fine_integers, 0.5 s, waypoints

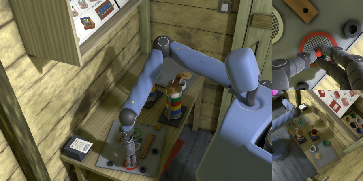R 524 283 37, 0 1 -100, -88 47 0, 1, tips 0 -13 177, 15 14 179, -15 8 177. Base. Camera -272 932 1432, 56 -52 -65, -71 -70 -5
52357,28282,3690,-16168,26848,133,123,0,-1293,17693,1517,1364,17923,-1517,796,17692,0,0,0

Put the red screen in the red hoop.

53562,26590,9870,-16185,26877,124,0,0,-697,17485,1517,598,17639,-1517,804,17696,1,2,-2
